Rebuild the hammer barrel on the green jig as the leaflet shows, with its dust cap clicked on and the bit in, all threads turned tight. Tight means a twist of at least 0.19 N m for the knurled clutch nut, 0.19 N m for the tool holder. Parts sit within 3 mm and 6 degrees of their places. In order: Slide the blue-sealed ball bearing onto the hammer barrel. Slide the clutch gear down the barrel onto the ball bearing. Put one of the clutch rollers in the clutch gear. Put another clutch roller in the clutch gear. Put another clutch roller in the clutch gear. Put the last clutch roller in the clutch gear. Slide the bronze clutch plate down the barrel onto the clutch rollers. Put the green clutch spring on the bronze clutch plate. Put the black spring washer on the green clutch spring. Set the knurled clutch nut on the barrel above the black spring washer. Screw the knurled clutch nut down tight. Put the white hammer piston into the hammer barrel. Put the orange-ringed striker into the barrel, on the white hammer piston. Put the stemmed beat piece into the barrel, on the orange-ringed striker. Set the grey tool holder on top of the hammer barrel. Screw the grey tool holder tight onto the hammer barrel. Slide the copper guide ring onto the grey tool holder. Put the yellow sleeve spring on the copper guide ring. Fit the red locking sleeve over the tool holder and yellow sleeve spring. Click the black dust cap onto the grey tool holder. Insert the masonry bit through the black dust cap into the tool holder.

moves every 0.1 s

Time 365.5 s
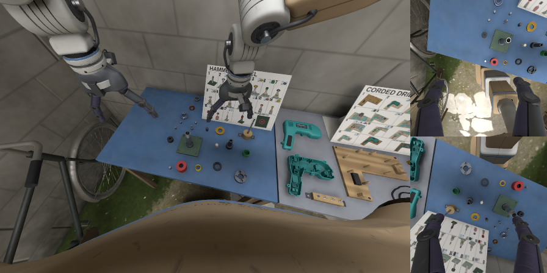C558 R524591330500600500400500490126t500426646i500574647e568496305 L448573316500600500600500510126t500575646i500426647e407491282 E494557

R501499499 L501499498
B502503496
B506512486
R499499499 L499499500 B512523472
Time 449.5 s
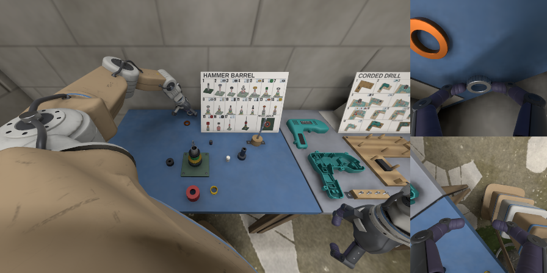C548 R586608263500600500441500419046t500468630i500531631e612514222 L481633422529588537422500562038t500527630i500473631e439544351 E543548

Lt500492500i500505500
Lt500497499i500503499
Lt500494498i500507497
Lt500492496i500512495
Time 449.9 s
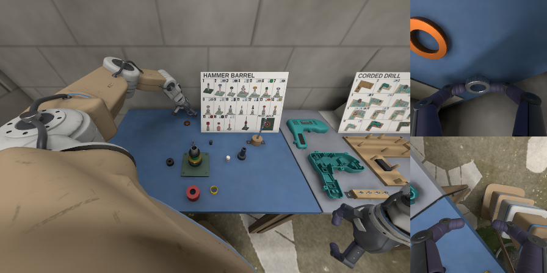C548 R586609263500600500441500419046t500468630i500531631e612514223 L481633423529588537422500562036t500525630i500473630e439544351 E543548

hold
hold
hold
L500491492500502500500
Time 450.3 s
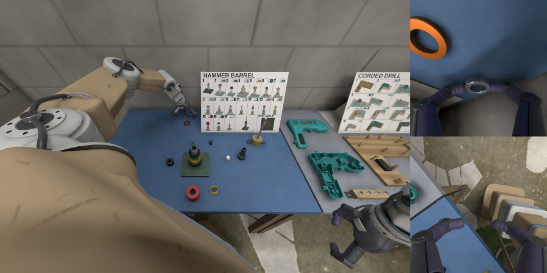C548 R586609263500600500441500419046t500468630i500531631e612514222 L481634422529588537422500562035t500525630i500473630e439544351 E543548

L499482485500506500500
L497476470501513500500
L496476453500520500500
L497476443500524500500
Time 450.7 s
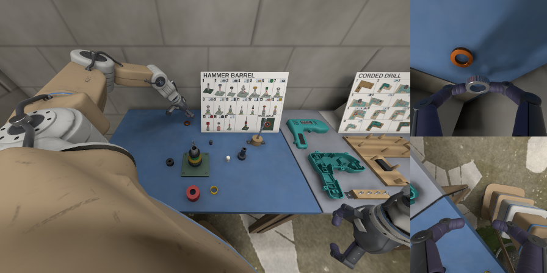C548 R586608263500600500441500419046t500468630i500531631e612514222 L480625407536588530437499578035t500525630i500473630e426538348 E543548

L498475439499527500500
L500475438499528500500
L502476440499527500500
L504475438499528500500
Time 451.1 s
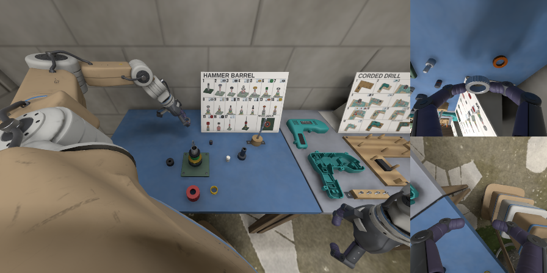C548 R587609263500600500441500419046t500468630i500531631e612514222 L480615382545588515471499596035t500525630i500473630e410536339 E543548

L506474438499528500500
L509474438498529500500
L512476440498528500500
L516476440499528500500
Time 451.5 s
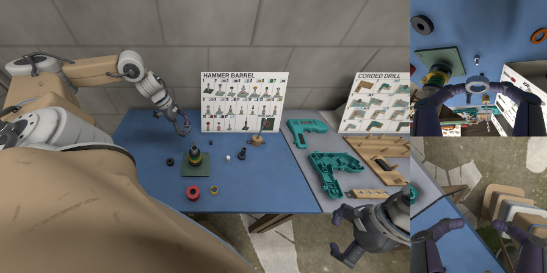C548 R587609263500600500441500419046t500468630i500531631e612514223 L484605356547588496511499599035t500525630i500473630e404537335 E543548

L518476442499527500500
L519480444499526500500
L519486448498524501500
L514497462498518501500e518490513
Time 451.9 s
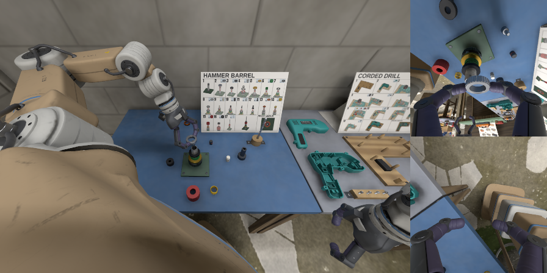C548 R587609263500600500441500419046t500468630i500531631e612514223 L492598334542589479545500589035t500525630i500473630e408534338 E543548

L509506476499511500500e513493508
L503506489499505499500
hold
hold
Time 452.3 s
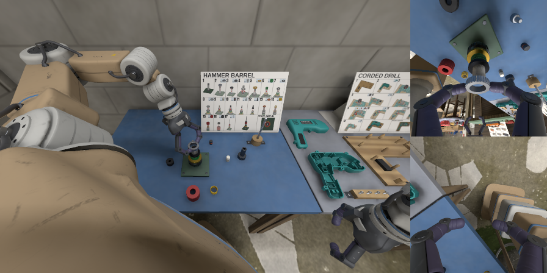C548 R586608263500600500441500419046t500468630i500531631e612514223 L493601330541588476551500586035t500525630i500473630e411532340 E543548

L501498499
hold
hold
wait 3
L500501499
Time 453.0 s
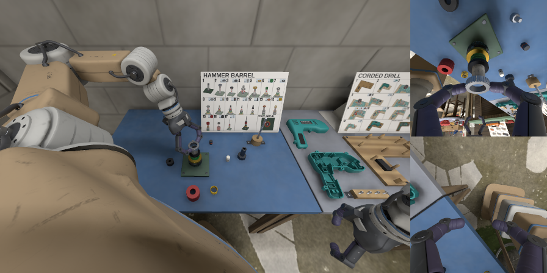C548 R587608263500600500441500419046t500468630i500531631e612514223 L493601330541588476551500586035t500525630i500473630e411532340 E543548

L501503500
L501502499
L500501498
L500501498
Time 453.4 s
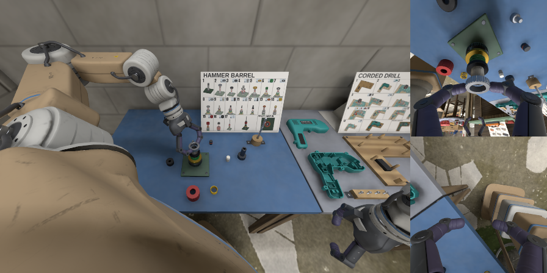C548 R587608263500600500441500419046t500468630i500531631e612514223 L494602331541588476551500586035t500525630i500473630e412532340 E543548

L500503499
L500510499
L500515498
L500510498
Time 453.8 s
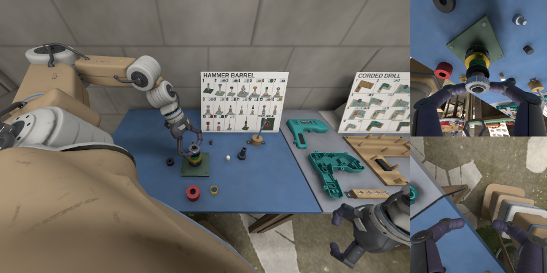C548 R587608263500600500441500419046t500468630i500531631e612514223 L494607330541588475551501586035t500525630i500473630e412533341 E543548

L500502499501500500500
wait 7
L500499498t500495498i500509497
Lt500498499i500504499
Lt500501500i500499500
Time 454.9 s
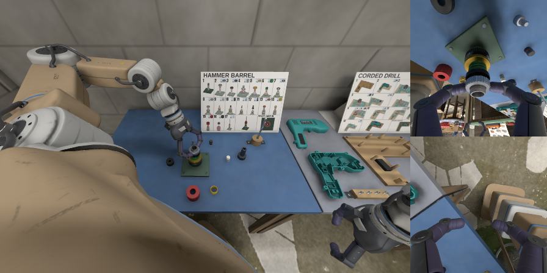C548 R587608263500600500441500419046t500468630i500531631e612514223 L494608331541588476551500586037t500525630i500473630e412533341 E543548

Lt500503500i500497500
Lt500505501i500495501
hold
Lt500503500i500498500
Lt500502500
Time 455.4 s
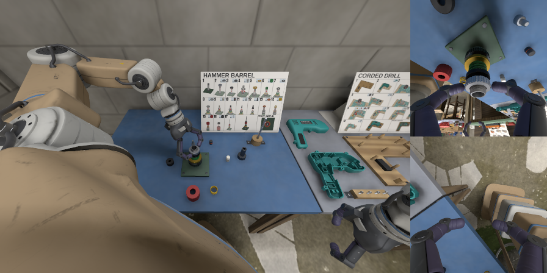C548 R587608263500600500441500419046t500468630i500531631e612514223 L494608330541588476551500586046t500530630i500468631e412534341 E543548

L500498499500499501500
L500498499503494506500
L500498498506487512500t500501500
L500498497508478521500
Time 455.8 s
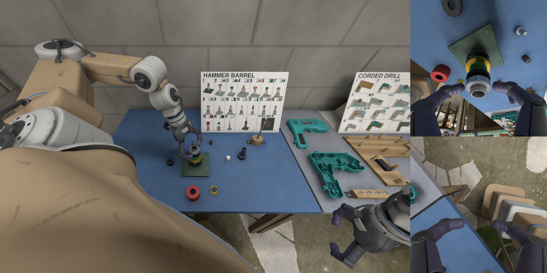C548 R587608263500600500441500419046t500468630i500531631e612514223 L493608331534592483543501590047t500531630i500469631e417531343 E543548

L499499498509471527500
L500499499505462524500e570470517
L500498499502455516500e552475506
L498498498500451508500e530482500
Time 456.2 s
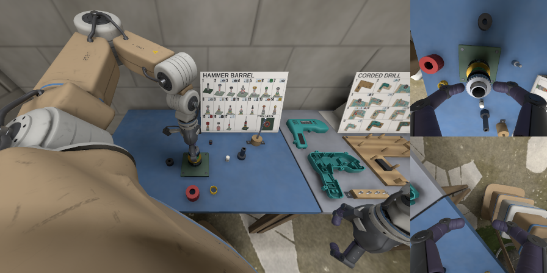C548 R586609263500600500441500419046t500468630i500531631e611514223 L492608331507600500490500600047t500532630i500469631e442520350 E543548

L498498498499450503500
L499499499499449501500
L500499499499448501500e510497499
L501499499499448501500
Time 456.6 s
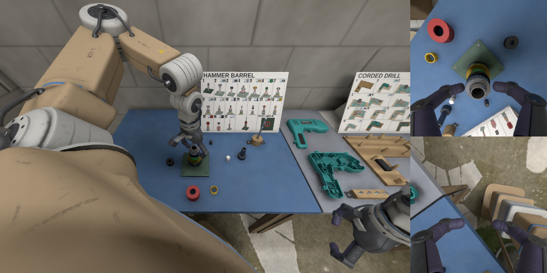C548 R586608263500600500441500419046t500468630i500531631e612514223 L492608331502600502419500559047t500532630i500469631e447517350 E543548

L501498499499448501500
L500499498498448500500
L499499498499449500500
L499498499499451500500e500499500
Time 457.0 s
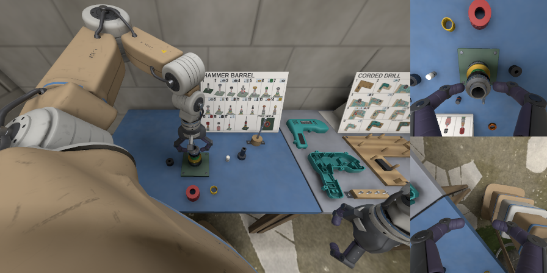C548 R586608263500600500441500419046t500468630i500531631e612514223 L492608331499600501401500487047t500532630i500469631e448517350 E543548

L500498499499455499500t500497500i500505500
L500499498499465499500
L500499498500476500500t500498499i500505498
L500498499500487500500t500495500i500503500
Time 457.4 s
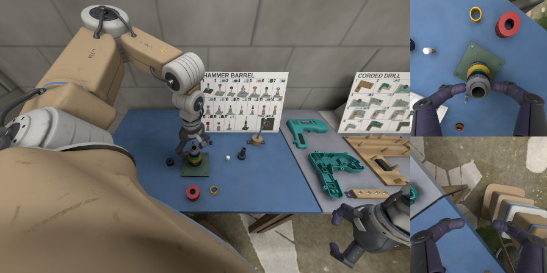C548 R586608263500600500441500419046t500468630i500531631e612514223 L492608331500600500417500444040t500529630i500473630e447518350 E543548

Lt500494500i500499500
Li500499501
Lt500498498i500506498
L500499499500503500500t500494496i500515494
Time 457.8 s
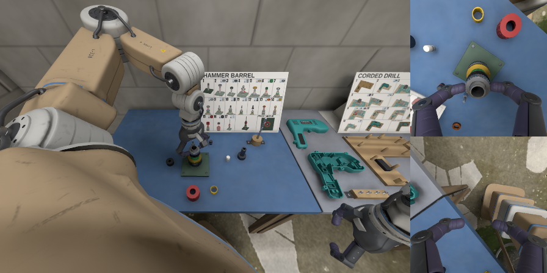C548 R586608263500600500441500419046t500468630i500531631e612514223 L492608331500600500418500443038t500526630i500472630e447518350 E543548

L501499499500522500500t500490495i500521491
L500499498500544500500i500519492e503498499
L499499498501557500500t500488495i500518492
L499499498501560500500
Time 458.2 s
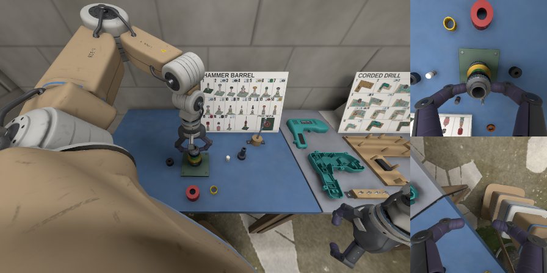C548 R586608263500600500441500419046t500468630i500531631e612514223 L492608331500600500400500503035t500526629i500474630e447517350 E543548

L499499498500559500500e501500500
L500499498500560500500
L499499498500559500500
L499499498500560500500e502498499
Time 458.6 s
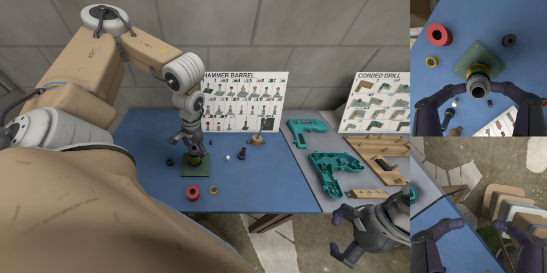C548 R586608263500600500441500419046t500468630i500531631e612514223 L492608331500600500438500579035t500526629i500474630e447517350 E543548

L499499498500560500500
L499499498500560500500
L499499498500558500500
L499499498500558500500
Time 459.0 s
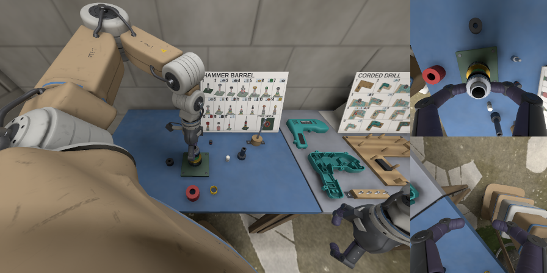C548 R586608263500600500441500419046t500468630i500531631e612514223 L492608331500600500521500598035t500526630i500475630e447517350 E543548

L499499498501560500500e502498500
L499499498501560500500
L499499498500559500500
L499499499500559500500e500499499
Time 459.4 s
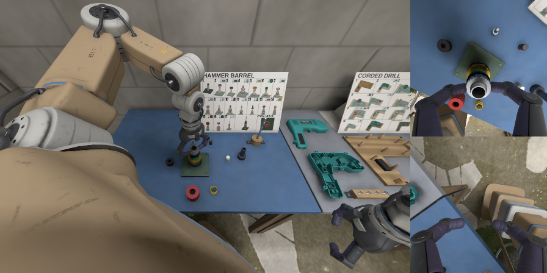C548 R586609263500600500441500419046t500468630i500531631e612514223 L492609331500600500589500546035t500526630i500475630e447517350 E543548

L499499499500559500500
L499499499500559501500
L499499499500559501500
L499499499500560500500e501499500
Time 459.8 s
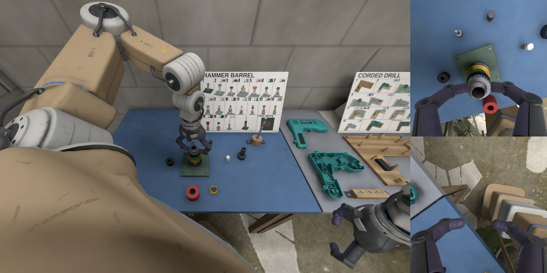C548 R586608263500600500441500419046t500468630i500531631e612514223 L492608331500600500593500462035t500526630i500475630e447517350 E543548

L499499499500558500500
L499499499501559500500
L499499499501559500500
L499499499500560500500t500491496i500515494e501499499
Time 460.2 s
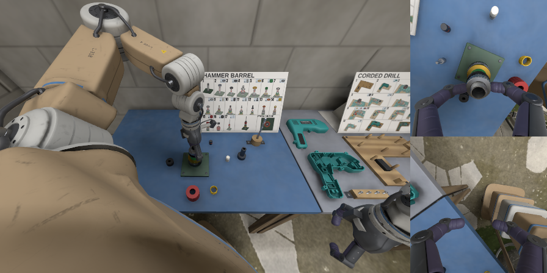C548 R586609263500600500441500419046t500468630i500531631e612514223 L492609331500600500531500405035t500526630i500475630e447517350 E543548

L499499499500560500500t500496499i500506498
L499499499500557500500t500501500i500499500
L500499498500537500500t500503500i500497500
L500499498500513500500t500504500i500497500
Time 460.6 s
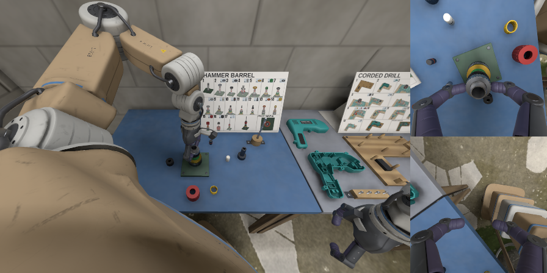C548 R586608263500600500441500419046t500468630i500531631e612514223 L492608331500600499468500405038t500527630i500473630e447516350 E543548

L500498499500481500500
L500498499500455500500t500502500e502497499
L500498498500442500500i500499500
L500498498501441500500t500501500
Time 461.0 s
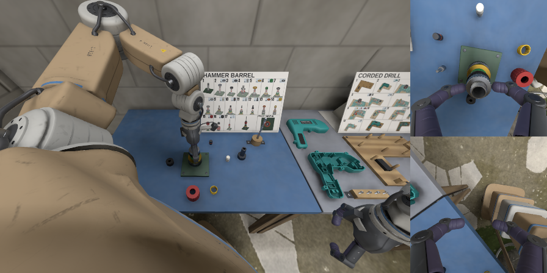C548 R586608263500600500441500419046t500468630i500531631e612514223 L492608331500600500530499405043t500530630i500471630e447516350 E543548

L500498499500441500500
L500499499500441500500
L500499498500440500500e503499500
L500498498500441500500i500499500
